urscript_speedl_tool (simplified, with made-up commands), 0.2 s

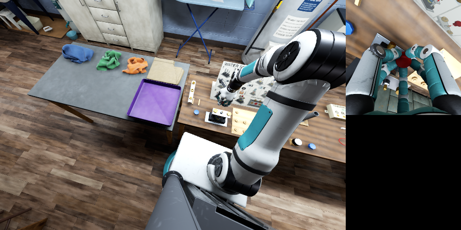R 352 748 425, -1 100 -4, 85 -1 -53, 23, tips 0 -19 146, 19 -6 146, 11 16 146, -12 16 146, -18 -6 146. Base. Camera 1674, 0 92 40, 100 0 0

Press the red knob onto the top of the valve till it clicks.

speedl(in_tool([-0.143, 0.061, -0.168, 0.00, 0.00, 0.00]), a=5)
rq_move(242)
set_thumb([0.000, 0.015, -0.010])
set_index([-0.015, 0.010, -0.020])
set_middle([-0.015, -0.015, -0.020])
set_ring([0.010, -0.010, -0.015])
set_little([0.020, 0.009, -0.020])
set_base([0.000, 0.000, 0.00])
